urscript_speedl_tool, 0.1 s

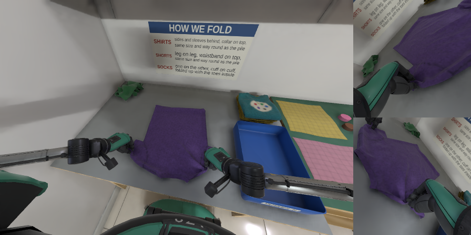R 127 514 175, -1 100 4, -38 -4 93, 0, tips 13 45 124, 22 50 125, 4 49 124, -12 47 122, -28 49 109. L -228 513 244, 2 100 3, -47 3 -88, 0, tips 15 -43 125, 19 -55 126, 2 -47 125, -13 -47 122, -27 -49 110. Base. Head 9 43. Camera 529, -1 76 65, 100 2 0

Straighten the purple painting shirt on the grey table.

speedl(in_tool([0.000, 0.000, 0.000, 0.00, 0.00, 0.00]), a=5) # right
rq_move(255) # right
set_thumb([0.000, 0.000, 0.000]) # right
set_index([0.000, 0.000, 0.000]) # right
set_middle([0.000, 0.000, 0.000]) # right
set_ring([0.000, 0.000, 0.000]) # right
set_little([0.000, 0.000, 0.000]) # right
speedl(in_tool([0.000, 0.000, 0.000, 0.00, 0.00, 0.00]), a=5) # left
rq_move(255) # left
set_thumb([0.000, 0.000, 0.000]) # left
set_index([0.000, 0.000, 0.000]) # left
set_middle([0.000, 0.000, 0.000]) # left
set_ring([0.000, 0.000, 0.000]) # left
set_little([0.000, 0.000, 0.000]) # left
set_base([0.000, 0.000, 0.00])
set_head([0.00, 0.00])
